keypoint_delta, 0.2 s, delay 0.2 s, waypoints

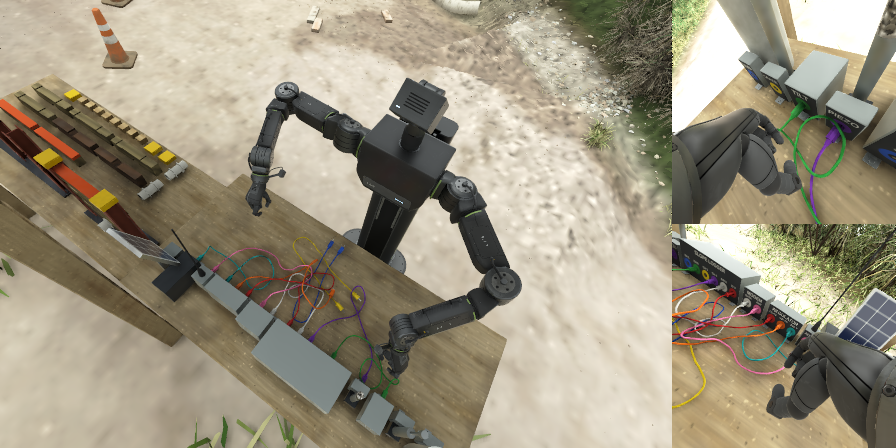R -177 1012 666, 23 96 -13, -49 0 -87, 15, tips 14 20 91, 14 59 92, 5 37 62, -9 34 55, -19 34 49. L 253 1090 155, -36 93 12, -56 -32 77, 15, tips 14 -20 91, 14 -59 92, 5 -37 63, -8 -34 55, -18 -34 49. Base. Camera 1182, 8 85 52, 100 -9 0

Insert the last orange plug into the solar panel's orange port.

R499500500502500501502500501t500500500m500500500r500500500l501500499 L467504529527505518502499515t500500500i500500500m500500499r500500500l500500500 B500499500
